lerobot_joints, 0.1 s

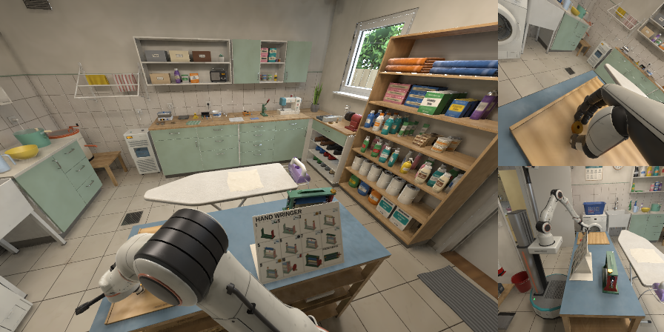R joints -58 34 107 -78 26 94, 451 513 32, 0 0 -100, 93 36 0, 33, tips 22 40 177, 34 93 178, 9 94 178, -14 57 94, -30 55 84. Torso joints 587. Base. Camera 29 140 816, 83 -18 -53, -21 -98 0
{"j1.pos": -58.4, "j2.pos": 34.2, "j3.pos": 106.8, "j4.pos": -77.6, "j5.pos": 26.4, "j6.pos": 93.6, "grip.pos": 24, "thumb_x.pos": 21.5, "thumb_y.pos": 39.5, "thumb_z.pos": 176.8, "index_x.pos": 34.0, "index_y.pos": 93.0, "index_z.pos": 177.8, "middle_x.pos": 8.8, "middle_y.pos": 93.9, "middle_z.pos": 177.6, "ring_x.pos": -14.0, "ring_y.pos": 57.0, "ring_z.pos": 93.7, "little_x.pos": -30.2, "little_y.pos": 55.4, "little_z.pos": 84.4, "t1.pos": 587.3, "forward.pos": 0.0, "left.pos": 0.0, "turn_left.pos": 0.0}

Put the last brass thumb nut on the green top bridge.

{"j1.pos": -58.4, "j2.pos": 34.2, "j3.pos": 106.8, "j4.pos": -77.6, "j5.pos": 26.4, "j6.pos": 93.6, "grip.pos": 18, "thumb_x.pos": 21.5, "thumb_y.pos": 45.5, "thumb_z.pos": 176.8, "index_x.pos": 34.0, "index_y.pos": 89.0, "index_z.pos": 177.8, "middle_x.pos": 8.8, "middle_y.pos": 89.9, "middle_z.pos": 177.6, "ring_x.pos": -14.0, "ring_y.pos": 57.1, "ring_z.pos": 93.9, "little_x.pos": -29.9, "little_y.pos": 55.5, "little_z.pos": 84.1, "t1.pos": 587.3, "forward.pos": 0.1, "left.pos": 0.1, "turn_left.pos": 0.0}
